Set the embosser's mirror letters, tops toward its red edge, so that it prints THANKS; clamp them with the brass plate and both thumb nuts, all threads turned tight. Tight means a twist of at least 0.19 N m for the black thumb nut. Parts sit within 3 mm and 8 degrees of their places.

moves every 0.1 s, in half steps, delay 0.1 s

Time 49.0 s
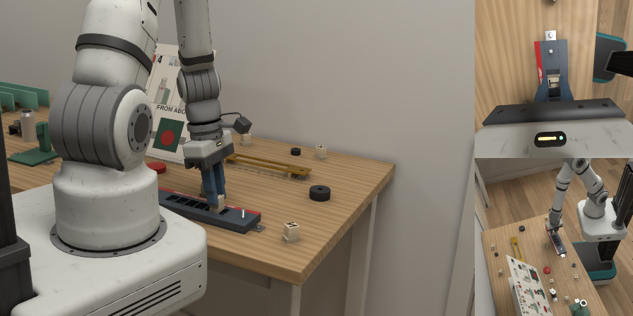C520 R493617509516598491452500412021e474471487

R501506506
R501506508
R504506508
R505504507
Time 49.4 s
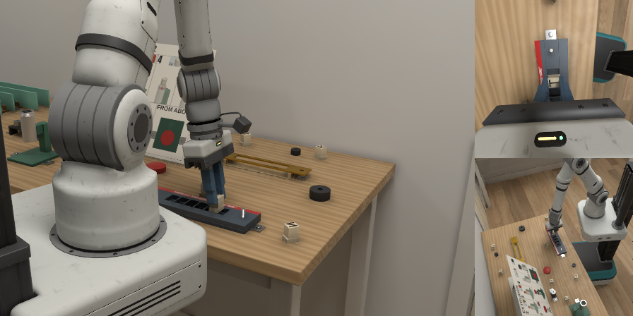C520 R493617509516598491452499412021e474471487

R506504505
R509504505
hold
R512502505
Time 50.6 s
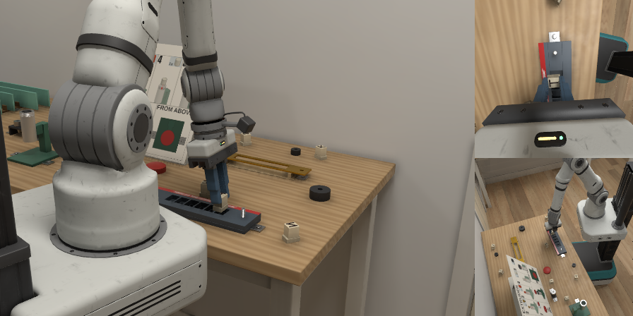C520 R495617510516598491452500412021e475471487

R501508498
hold
R501506498
hold
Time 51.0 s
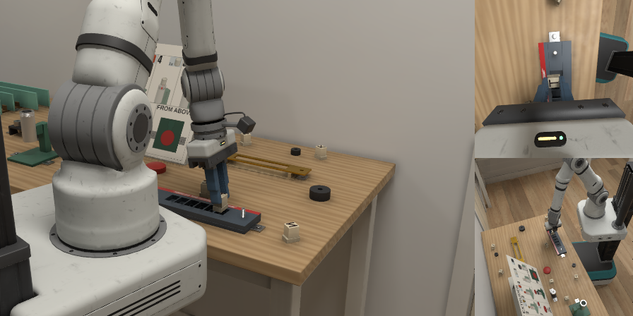C520 R495617510516598492453500412021e475471487

R500504497
R499504494500502500500
R498504490
R498504490
R496504492
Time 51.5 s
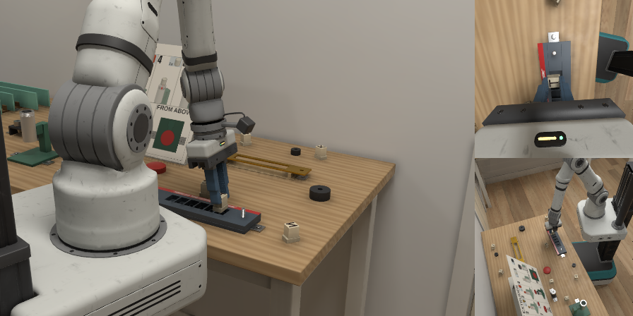C520 R495617510516598492452501412021e475471487

R497506495
R497506495
R497504495
R495506496
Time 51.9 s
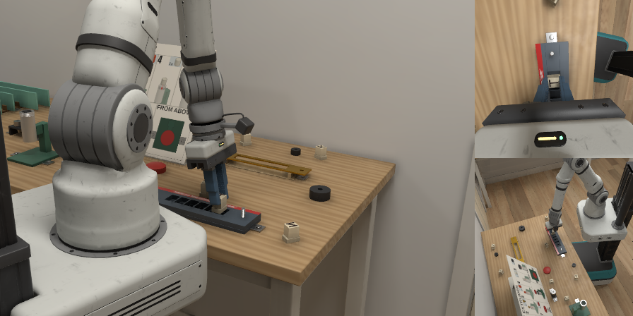C520 R495617509516598492452500412021e475471487

R495506496
R494506498
R496504499
R494506501
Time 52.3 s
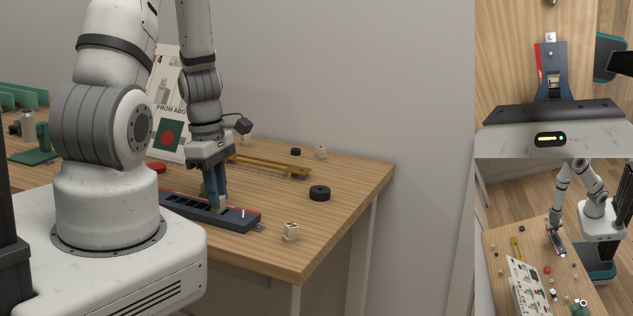C520 R494617508516598491452500412021e475471487

R493506502
hold
R496506505
R499506504
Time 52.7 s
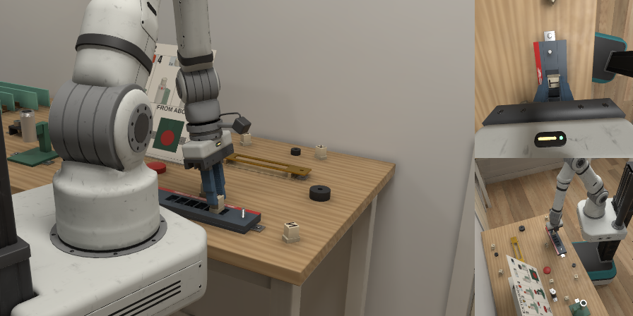C520 R493617508516598491452500412021e474471487

R499506507
hold
R501506508
R501504508
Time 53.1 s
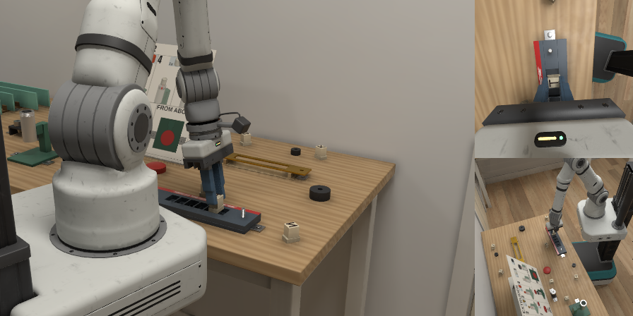C520 R493617509516598490452499412021e474471487

R502504510
R503504505
R505504504
hold
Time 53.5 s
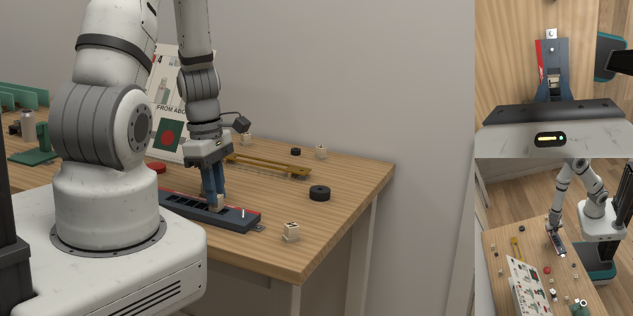C520 R493617510516598491452500412021e474471487

R506504502
R507504504
R509502505
R509502505
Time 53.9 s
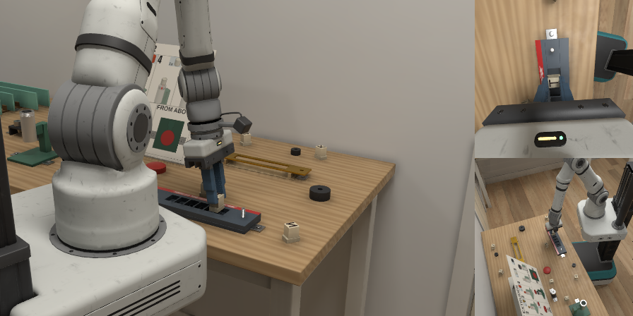C520 R493617510515598491452499412021e475471487

R511502506
hold
R509502508
hold
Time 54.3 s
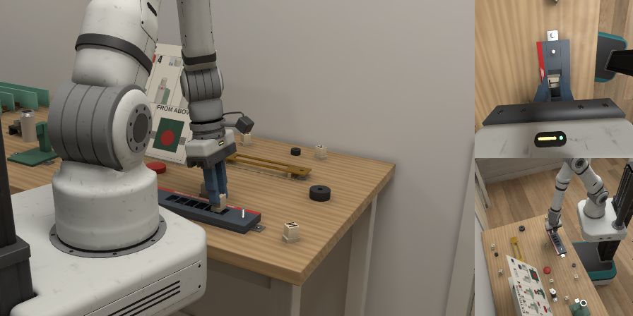C520 R495617510515598491452500412021e475471487

R501504498
hold
R501506498
hold
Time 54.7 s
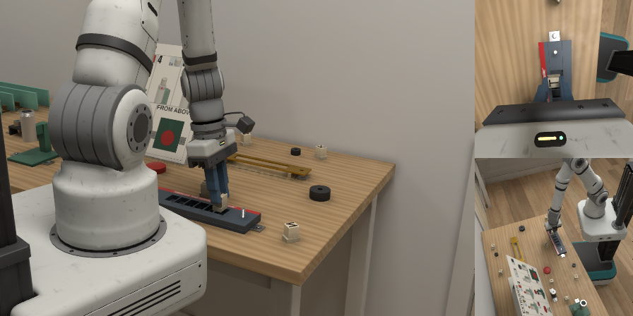C520 R495617510516598492452500412021e475471487

hold
hold
R501504498
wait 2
R498504496
R498504493
R499504492
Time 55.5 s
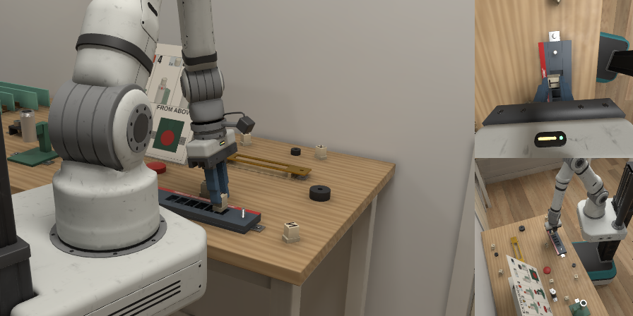C520 R495617510516598492452501412021e475471487

R500504490
R498504490
hold
hold
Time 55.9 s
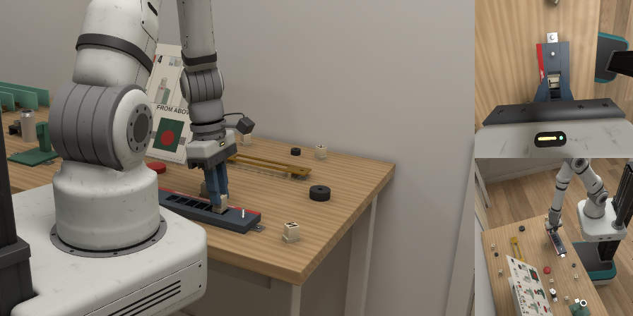C520 R495617509516598492452501412021e475471487

R497506497
hold
R495504496
R494506498
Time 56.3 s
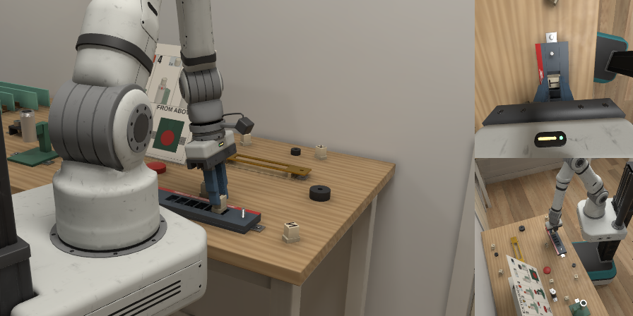C520 R495617509516598492452500412021e475471487

R493506499
hold
R495506503
R496506505
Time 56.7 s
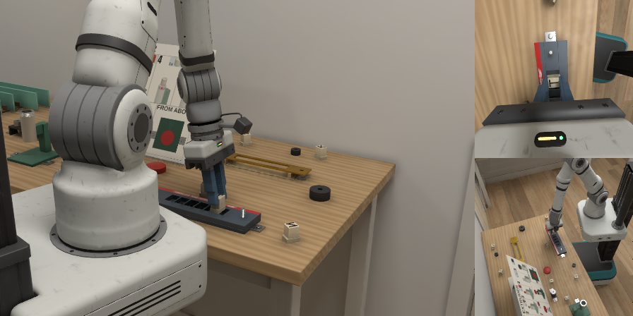C520 R494617508516598491452500412021e475471487

R498506506
R502504504
R503504505502502501500
R503504505502504501500
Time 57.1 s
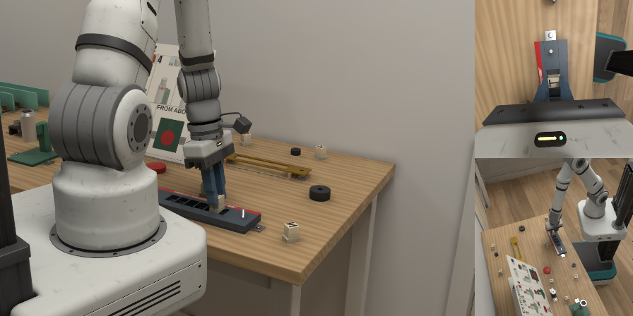C520 R494617509516598491452500412021e474471487

R502504504500500500500
R503504503500494500500
R504504501500492500500
R502504501500498500500
